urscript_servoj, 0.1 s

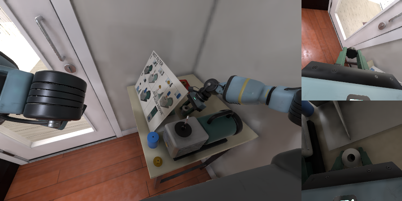R joints 106 53 -104 74 -51 56 -84, 559 -297 784, 2 58 -82, 100 -4 0, 43. L joints 151 29 -115 130 -106 99 165, 472 197 1039, 58 46 -67, 80 -46 38, 30. Torso joints 400. Base. Head -12 46. Camera 195 -17 1306, 68 -14 -72, -21 -98 0
servoj([1.8470, 0.9165, -1.8163, 1.2983, -0.8987, 0.9803, -1.4712]) # right
rq_move(155) # right
servoj([2.6371, 0.5042, -2.0024, 2.2667, -1.8536, 1.7324, 2.8714]) # left
rq_move(185) # left
set_torso([0.400])
set_base([0.000, 0.000, 0.0000])
set_head([-0.2092, 0.8028])

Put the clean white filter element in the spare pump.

servoj([1.8692, 0.9322, -1.8161, 1.3261, -0.9081, 0.9847, -1.4405]) # right
rq_move(167) # right
servoj([2.6375, 0.5045, -2.0021, 2.2678, -1.8533, 1.7328, 2.8722]) # left
rq_move(207) # left
set_head([-0.2104, 0.8009])
